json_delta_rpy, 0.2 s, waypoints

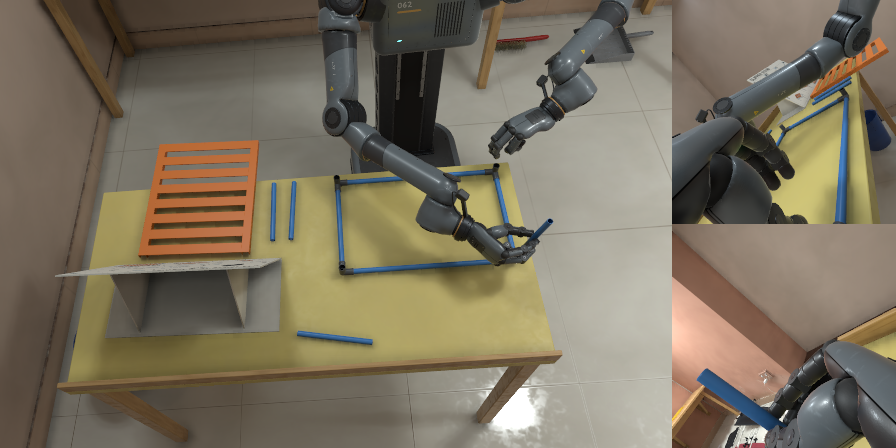R 704 137 910, -10 99 -12, 99 9 -9, 7, tips 16 31 124, 24 55 125, 6 55 124, -13 42 57. L 425 146 881, 17 -39 -91, -37 83 -42, 35, tips 17 -21 123, 26 -72 124, 6 -72 125, -13 -40 67. Base. Camera 1275 -282 2051, -51 -1 -86, 9 99 -6

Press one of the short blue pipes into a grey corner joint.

{"right": {"position": {"x": 0.3, "y": 1.5, "z": -2.7}, "rotation": {"roll": -0.7, "pitch": 0.1, "yaw": -0.1}, "grip": 0.00, "thumb": {"thumb_x": 2.9, "thumb_y": 24.0, "thumb_z": -8.5}, "index": {"index_x": -1.1, "index_y": -9.7, "index_z": -4.0}, "middle": {"middle_x": 0.0, "middle_y": -9.2, "middle_z": -4.9}, "ring": {"ring_x": 0.2, "ring_y": -0.8, "ring_z": 0.4}}, "left": {"position": {"x": 0.0, "y": -0.1, "z": 0.0}, "thumb": {"thumb_x": 0.1, "thumb_y": -0.1, "thumb_z": 0.0}, "index": {"index_x": 0.5, "index_y": 0.1, "index_z": 0.0}, "ring": {"ring_x": -0.1, "ring_y": -0.2, "ring_z": -0.6}}}
